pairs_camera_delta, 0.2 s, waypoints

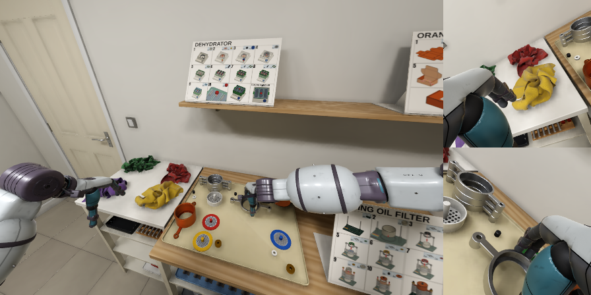R 149 288 766, 0 85 53, 0 -53 85, 96, tips 21 1 153, 34 117 155, 9 117 154. L -443 228 577, 0 88 47, -7 47 -88, 119, tips 21 14 152, 30 -130 154, 6 -130 154. Base. Camera 683, 0 -88 -47

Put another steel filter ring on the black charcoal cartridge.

R: position x=+51 y=-27 z=-14 rotation rx=+0.0 ry=+0.2 rz=+0.7 grip=-15 thumb thumb_x=+1 thumb_y=+29 thumb_z=+0 index index_x=-1 index_y=-14 index_z=+1 middle middle_x=+0 middle_y=-14 middle_z=-1 | L: position x=+1 y=+1 z=+0 rotation rx=-0.1 ry=-0.1 rz=+0.1 | base forward=+0 left=+0 turn_left=+0.0
